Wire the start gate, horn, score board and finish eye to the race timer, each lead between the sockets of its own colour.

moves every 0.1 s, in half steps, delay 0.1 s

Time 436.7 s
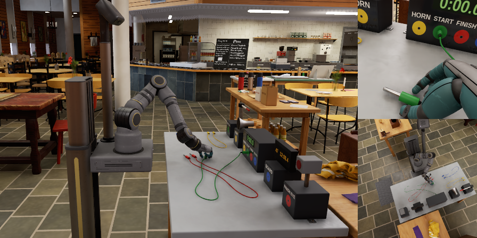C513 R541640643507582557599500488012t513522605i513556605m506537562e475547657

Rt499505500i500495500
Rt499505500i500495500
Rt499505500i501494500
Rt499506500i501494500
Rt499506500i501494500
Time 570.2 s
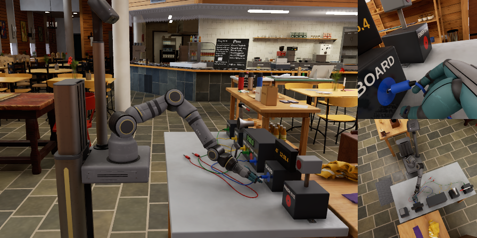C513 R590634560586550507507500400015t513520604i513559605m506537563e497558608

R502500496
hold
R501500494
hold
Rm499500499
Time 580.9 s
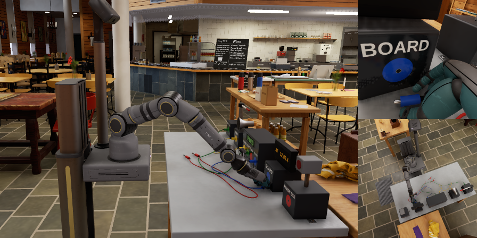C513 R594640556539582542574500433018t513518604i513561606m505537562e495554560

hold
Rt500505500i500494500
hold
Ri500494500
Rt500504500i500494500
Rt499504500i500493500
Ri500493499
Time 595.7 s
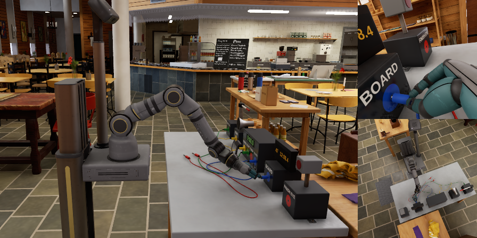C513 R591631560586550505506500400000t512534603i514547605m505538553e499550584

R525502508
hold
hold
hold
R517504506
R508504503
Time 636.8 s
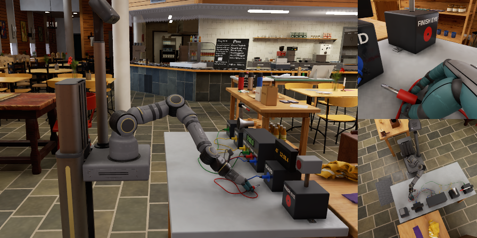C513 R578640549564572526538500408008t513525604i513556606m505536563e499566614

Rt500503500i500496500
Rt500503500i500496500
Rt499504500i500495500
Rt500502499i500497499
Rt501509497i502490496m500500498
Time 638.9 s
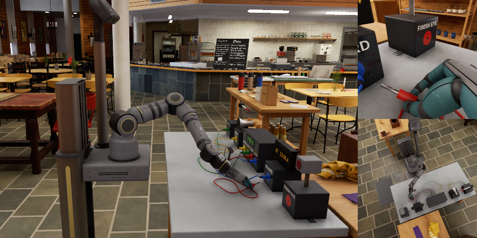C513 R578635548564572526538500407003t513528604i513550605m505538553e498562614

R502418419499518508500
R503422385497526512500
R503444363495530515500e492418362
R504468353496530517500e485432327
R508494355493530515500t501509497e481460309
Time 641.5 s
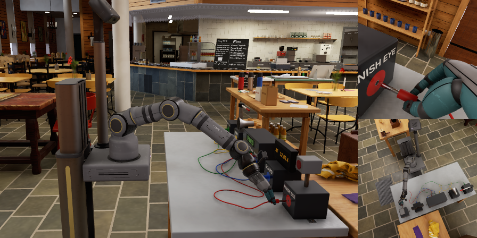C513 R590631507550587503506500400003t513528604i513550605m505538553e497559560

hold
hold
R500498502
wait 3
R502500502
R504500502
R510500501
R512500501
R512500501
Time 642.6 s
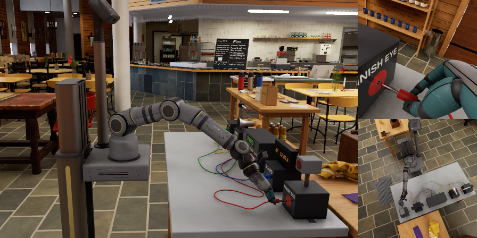C513 R591631507550587503506500400003t513528604i513550605m505538553e498560560

R510500501
hold
hold
hold
hold
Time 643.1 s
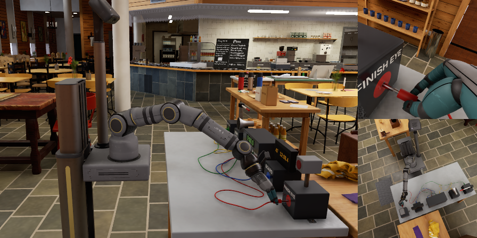C513 R592631507550587503506500400003t513528604i513550605m505538553e498561560

R502498500
R506498501
R510498503
R514498503
R514498503
R514498503
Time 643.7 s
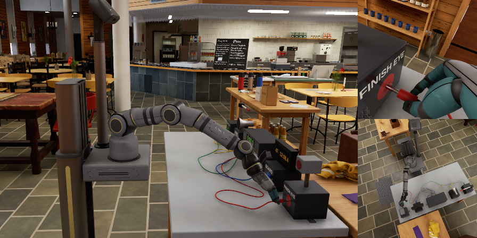C513 R594631508550587503506500400003t513528604i513550605m505538553e499564560

hold
Rt501510497i501490497
Rt502512496i502488496
Rt502514495i502486495
Rt503516494i503484493
Rt502517493i503482492
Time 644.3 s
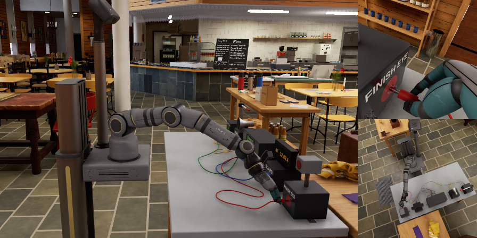C513 R595631508550587503506500400002t513529604i513550605m505538553e499565560

Rt503523490i504477489
Rt504528486i506472485
R504500502t504529485i506471484
R508500501t504529485
R510500503
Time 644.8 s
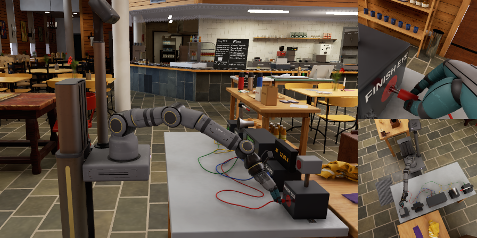C513 R595631508550587503506500400001t513530603i513550605m505538553e499565560

R512500503
R513500505
R510500503
hold
hold
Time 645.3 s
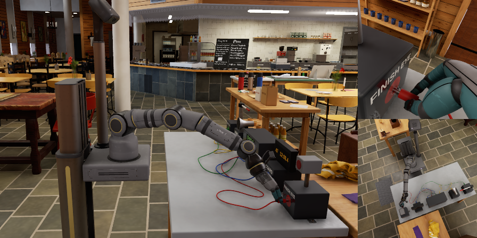C513 R596631508549587503506500400001t512530603i513550605m505538553e500568560

R506500503
R506500503
hold
R506500503500498498500t506532482i507467480
R506500503501498492500t507535479i508465477
R508500503501498488500t507535478i508464476
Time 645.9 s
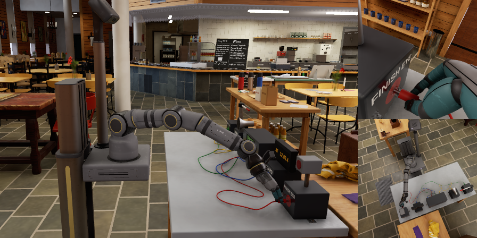C513 R597631508550586503506500400001t512530603i513550605m505538553e500568560

R511500505502498484500
R515502507502498482500
R519502506502498482500
R523502508500500484500
R525500508
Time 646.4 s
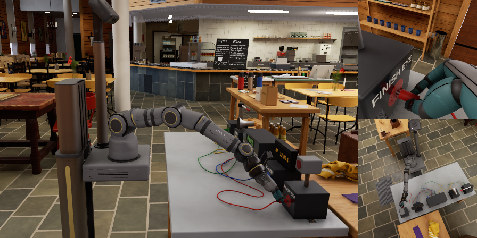C513 R598631508559581504506500400000t512531603i513550605m505538553e500566561

R525500508
hold
R517500506
hold
hold
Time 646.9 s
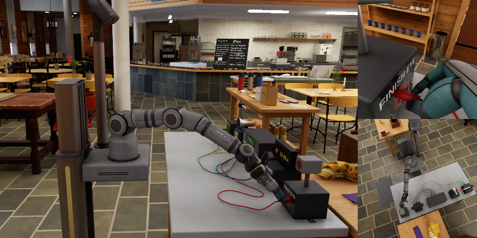C513 R600631508561580503505500400000t510531603i513550605m505538553e501568561

hold
R517502506
R519502508t510534479i509464476
Rt508534479i509463475
hold
R511500505
R502500502
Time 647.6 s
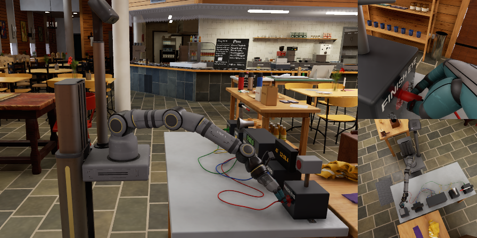C513 R600631508561579503505500400000t508531602i513550605m505538553e501569561

R496498500500496498500
R492498499
R492498501
hold
hold
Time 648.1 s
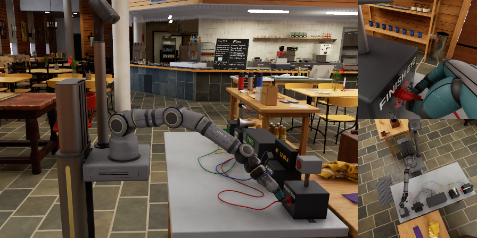C513 R600631508561579504507499400000t510531603i513550605m505538553e500566562

hold
R496498500
hold
Rt505527486i506471484
R498498500t501510496i502489496
Rt500499500i500501500
Rt500499500
R498500500t500499500i499501500
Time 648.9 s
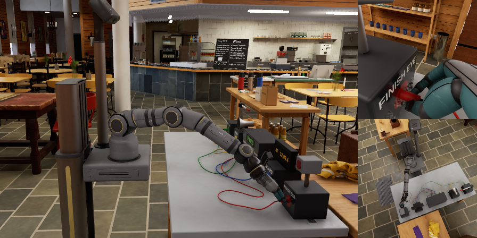C513 R600631508561579504507499400003t511529603i513552606m505538553e500566561

R500500500t500498500i500501500
Rt501494500i500505500m500500501
Rt501489500i500509499m500500503
R500498500t501492501i499507500m500499504
R498494500t501495501i500503500m500500505
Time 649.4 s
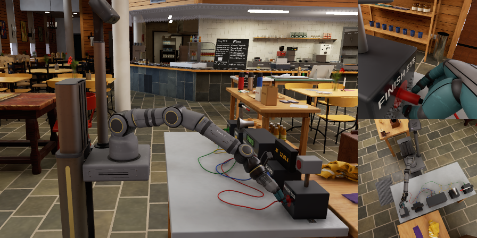C513 R600631508561579504507499400016t512520604i513560605m505537556e500566561

R494486499m500500505
R482474498m500500505
R468462497m500499503
R445448497500500502500m500500502
R425436495500500504500m500500501e459400510
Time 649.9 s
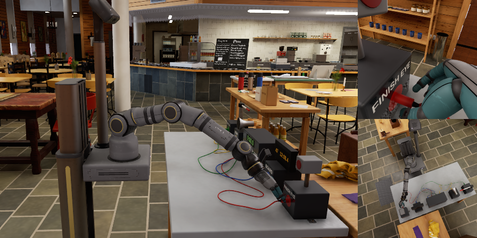C513 R595626508561579504507499400018t512518604i513561605m505536562e498558563

R409424493501500508500e440390506
R403422492499502512500e432396501
R415430494499500514500e436414500
R431446497499500512500e446436499
R458466498
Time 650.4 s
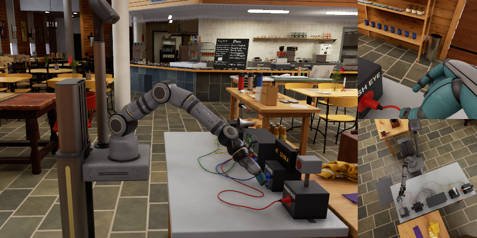C513 R579613506556583503507499400018t512518604i513561605m505537562e487540564

hold
R492492501
R498498500500500502500
hold
R500500500
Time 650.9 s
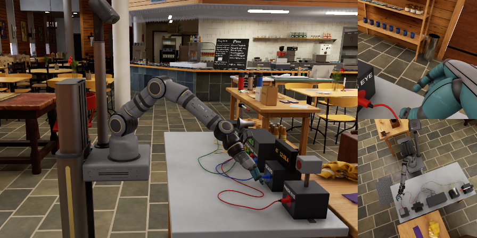C513 R576611506555584503507500400018t512518604i513561605m505537562e485537563

hold
hold
hold
hold
hold
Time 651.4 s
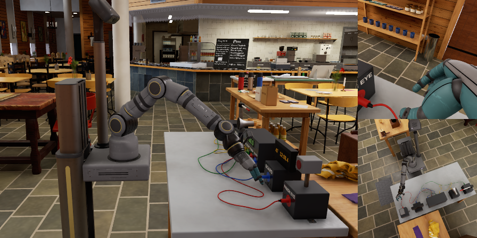C513 R576611506554584503507500400018t512518604i513561605m505537562e485537563

hold
hold
hold
hold
hold
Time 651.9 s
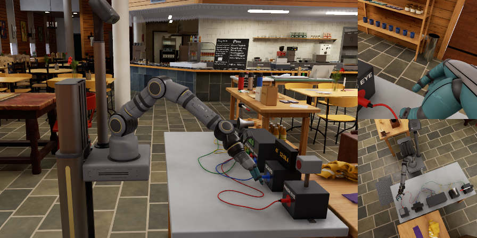C513 R576611506554584503507500400018t512518604i513561605m505537562e485537563

done
